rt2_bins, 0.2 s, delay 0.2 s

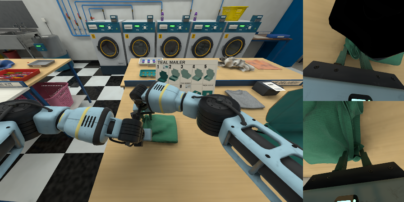R 582 26 18, 9 -14 -99, 1 99 -14, 36. L 453 40 19, 37 -15 -92, -6 -99 14, 36. Base. Head 0 42. Camera 191 0 514, 74 0 -67, 0 -100 0

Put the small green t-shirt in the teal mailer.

0 128 127 128 123 128 126 189 128 126 128 123 128 127 189 128 128 128 128 128
